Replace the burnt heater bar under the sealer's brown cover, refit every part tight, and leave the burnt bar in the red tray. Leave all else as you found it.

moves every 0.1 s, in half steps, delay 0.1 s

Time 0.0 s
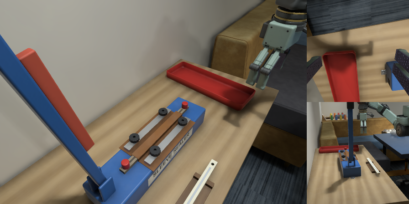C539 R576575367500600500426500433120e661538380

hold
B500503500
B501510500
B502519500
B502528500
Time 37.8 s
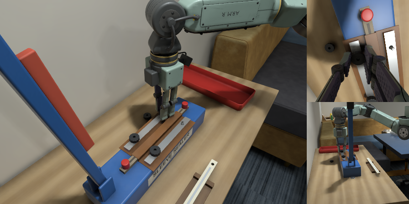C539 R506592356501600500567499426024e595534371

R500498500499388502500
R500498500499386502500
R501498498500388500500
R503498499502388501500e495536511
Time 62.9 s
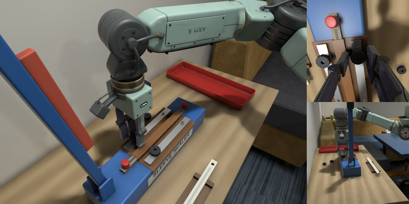C539 R487593333500600500437500577033e571539366

R500498500500612500500
R500502500500612500500e500502500
R500500500500614500500e501506503
R500500500500612500500
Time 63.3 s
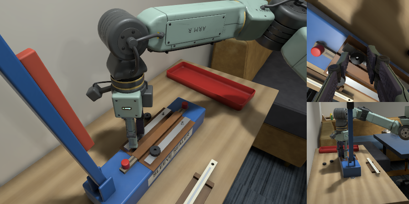C539 R487592333500600500515500599033e571539366

R500500500500610500500e500500500
R500500500500612500500
R500502500500614500500e499506502
R500498500500610500500e498508504
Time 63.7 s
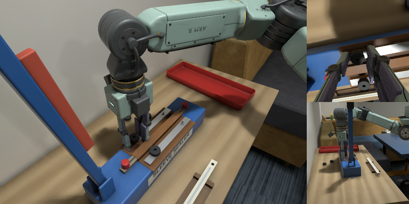C539 R487592333500600500583500556033e571538366

R499500497500610500500
R500500500500612500500e500500500
R500500500500610500500e500502500
R499502502498614499500
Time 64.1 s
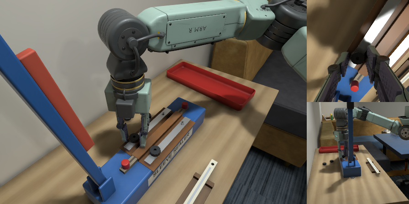C539 R487592332500600500597500477033e571538366

R500498500500604500483
R500498500500570500500
R500500500500532500500
hold
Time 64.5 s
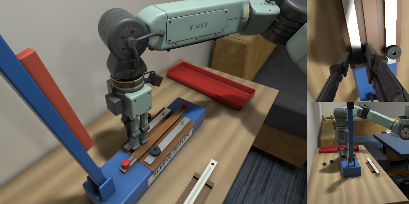C539 R487592333500600500566500425026e572534365

hold
hold
R500500500500500500500
hold
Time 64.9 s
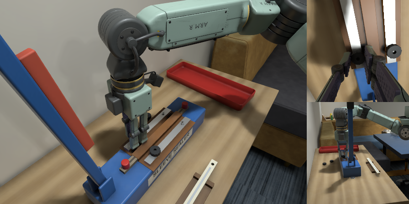C539 R487592333500600500565500424024e572534364

hold
R500500500500454500500e497518507
R500500500500408500500
R500500500500386500500
R500500500500388500500
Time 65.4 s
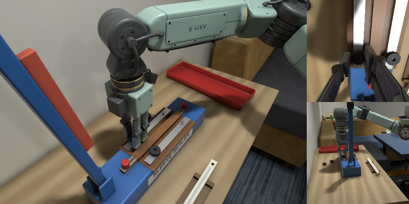C539 R487592333500600500586500449024e571537366

R500500500500388500500
R502500501500386500500e491536509
R502500501500388500500
R502500501500386500500
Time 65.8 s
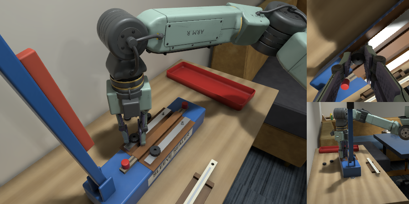C539 R487592333500600500596500529024e569544367

R502500501500388500500
R502500501499388502500
R502500501499390502500e504500502
R502500501500386500500
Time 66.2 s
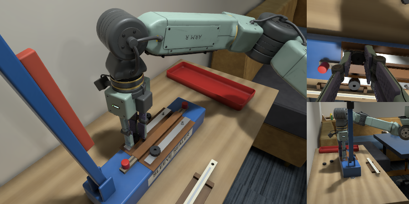C539 R487592333500600500543500590024e568549368

R502500501500388500500
R502500501500386500500e502498501
R502500501500388500500e505486498
R502500501500386500500
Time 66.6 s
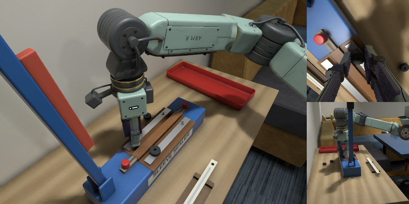C539 R487592332500600500462500593024e568549369

R501500503500386500500e499508502
R501500503500388500500e503492499
R501500503500386500500
R500500500502386501500
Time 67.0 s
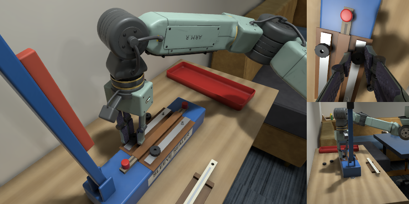C539 R487592332500600500406500534024e568549368

R500500500502388501500e503492499
R500500500500386500500e503490499
R499500502500388500500
R499500502500386500500e502500501
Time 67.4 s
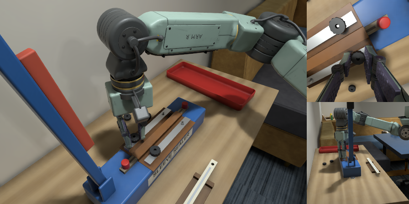C539 R487592333500600500412500453024e568548368

R500500500500386500500e503492499
R500500500500384500500
R500500500499386502500
R500500500499394502510
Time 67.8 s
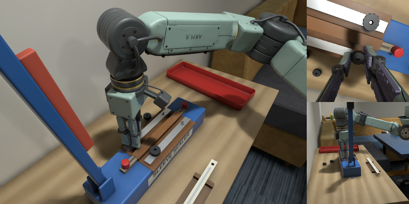C539 R487592333500600500476500403024e568549368

R500500500500434500509
R500500500500474500500
hold
hold
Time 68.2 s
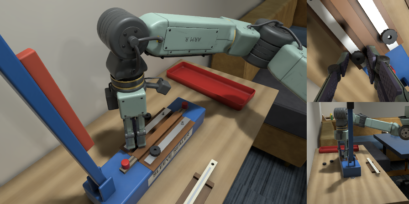C539 R487592333500600500526500404033e567552369

hold
R500500500500548500500
R500500500500594500500
R500500500500610500500
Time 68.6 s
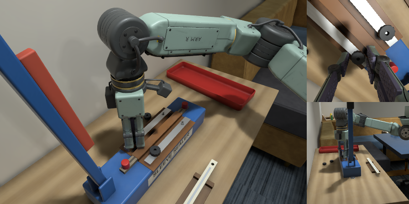C539 R487592333500600500504500400033e568551369

R500500500498612499500e509470495
R500500500498614499500
R500500500500612500500
R500500500500612500500
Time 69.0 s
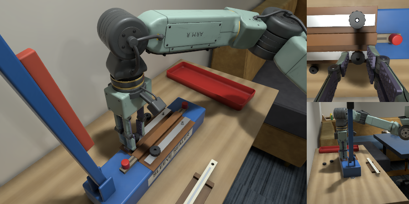C539 R487592333500600500429500429033e569545368

R500500500500614500500
R500500500500612500500
R500500500500612500500
R500500500500612500500e502500501
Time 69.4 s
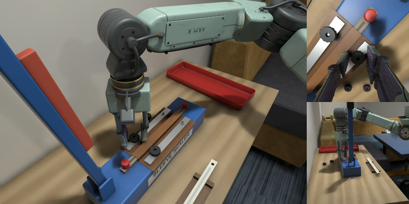C539 R487592333500600500400500505033e571540366

R500500500500614500500
R500502500500612500500e501504503
R500498500500614500500e502500501
R500500500499612502500
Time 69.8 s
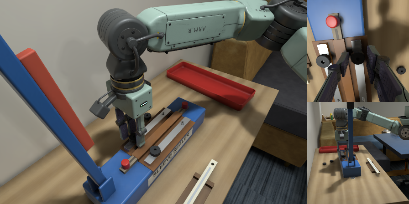C539 R487592333500600500437500577033e571539366

R499500502500610500500e502502501
R500500500500610500500e499506502
R500502500498614499500e498510504
R500500500500614500500e499504502
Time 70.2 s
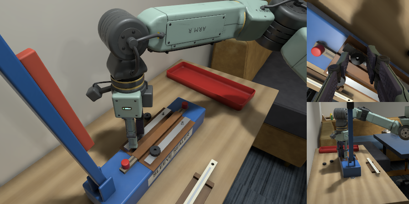C539 R487592333500600500513500599033e571539366

R500500500500614500500
R501500498500612500500e500500500
R500498500500612500500e500502500
R500500500498612499500e501496498
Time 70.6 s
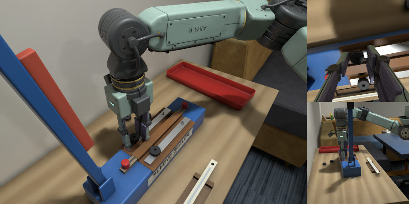C539 R487592333500600500583500556033e571539366

R500500500500610500500e499504502
R500500500500612500500
R498502499500612500500e498498499
R500500500500612500500e498502499
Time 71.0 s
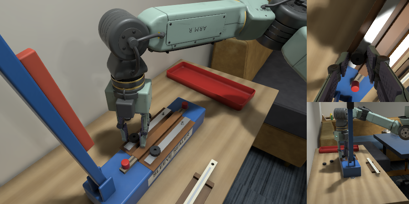C539 R487592333500600500597500477033e571538366

R500500500498606499483
R500500500500570500500
R500500500500530500500
R500500500500508500500
